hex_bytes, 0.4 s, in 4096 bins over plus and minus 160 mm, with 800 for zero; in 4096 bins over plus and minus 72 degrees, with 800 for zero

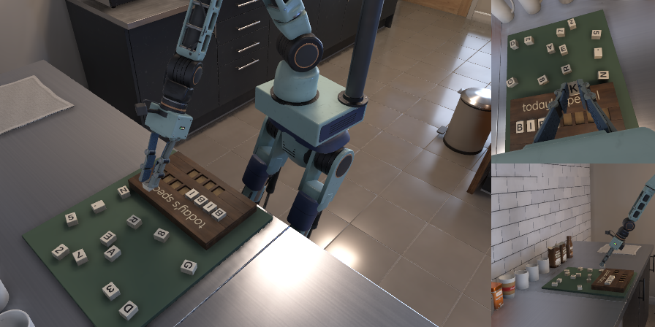R -234 697 767, -34 84 -42, -77 0 64, 23. Base. Camera 806, 1 65 76, 100 -1 0

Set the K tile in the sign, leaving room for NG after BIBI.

4D49156FB7CA80384BE43800800800
